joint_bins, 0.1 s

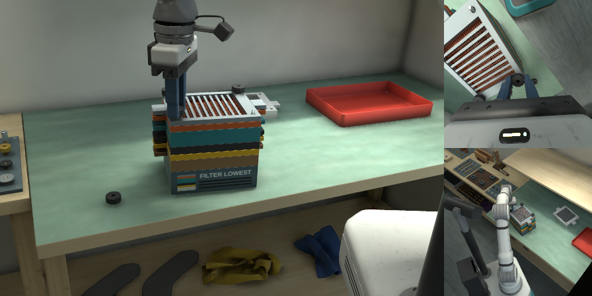R joints -67 26 93 0 61 -10, 271 509 977, -1 -1 -100, -98 22 1, 26. Torso joints 435. Camera -539 426 1302, 90 0 -45, 1 -100 3

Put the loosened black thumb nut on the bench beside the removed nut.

128 127 129 128 128 127 41 128
